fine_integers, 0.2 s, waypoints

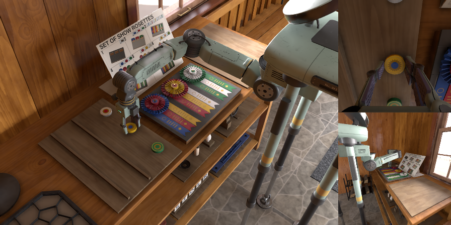R 613 431 34, -1 0 -100, 0 -100 0, 50. Base. Camera -144 1063 1132, 45 -53 -72, -76 -65 0
61300,43102,3354,31415,-10,-84,4980,0,0,0

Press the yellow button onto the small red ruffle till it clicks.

61374,42245,7554,31428,-11,-64,4026,8,12,1
